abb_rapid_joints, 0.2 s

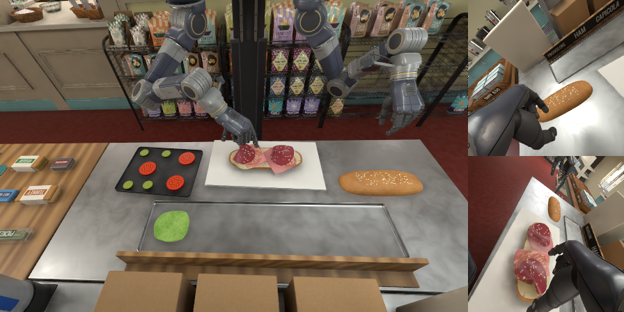R joints 40 52 -75 107 67 -77 -19, 411 -28 103, 0 0 -100, 27 96 0, 72, tips 15 -12 123, 15 106 124, 6 44 74, -10 40 66, -22 39 60. L joints 79 39 -40 112 44 -101 -8, 403 426 156, 0 -1 -100, -100 -9 0, 18, tips 15 -24 124, 15 -69 125, 6 -43 74, -10 -40 66, -21 -39 60. Torso joints 536. Base. Camera 941 6 617, -67 -7 -74, -5 100 -5
T_ROB_R: MoveAbsJ [39.8,51.7,-74.6,106.7,66.7,-77.0,-19.0], vmax, fine, tool0;
T_ROB_R: g_MoveTo 71.7;
T_ROB_R: Set_thumb [14.8,-12.0,123.0];
T_ROB_R: Set_index [15.1,105.5,123.6];
T_ROB_R: Set_middle [6.5,43.8,74.3];
T_ROB_R: Set_ring [-9.9,40.5,65.6];
T_ROB_R: Set_little [-21.6,38.9,59.6];
T_ROB_L: MoveAbsJ [79.4,38.6,-40.3,112.0,44.3,-100.8,-8.4], vmax, fine, tool0;
T_ROB_L: g_MoveTo 17.5;
T_ROB_L: Set_thumb [14.8,-23.8,124.0];
T_ROB_L: Set_index [15.2,-69.4,125.1];
T_ROB_L: Set_middle [6.2,-43.3,74.0];
T_ROB_L: Set_ring [-9.8,-40.5,65.7];
T_ROB_L: Set_little [-21.4,-38.8,59.5];
Set_torso [536.4];
Set_base [0.0,0.0,0.0];

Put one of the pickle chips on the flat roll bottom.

T_ROB_R: MoveAbsJ [43.6,51.8,-73.9,108.2,68.9,-78.9,-21.2], vmax, fine, tool0;
T_ROB_R: g_MoveTo 50.5;
T_ROB_R: Set_thumb [14.8,4.0,124.0];
T_ROB_R: Set_index [15.1,88.5,122.6];
T_ROB_R: Set_middle [6.3,43.0,74.1];
T_ROB_R: Set_ring [-9.9,40.5,65.8];
T_ROB_R: Set_little [-21.3,38.9,59.4];
T_ROB_L: g_MoveTo 17.0;
T_ROB_L: Set_thumb [14.8,-23.9,124.0];
T_ROB_L: Set_index [14.7,-69.7,125.0];
T_ROB_L: Set_middle [6.1,-43.5,74.3];
T_ROB_L: Set_ring [-9.8,-40.4,65.4];
T_ROB_L: Set_little [-20.9,-38.9,59.7];
Set_base [0.0,-0.1,0.0];
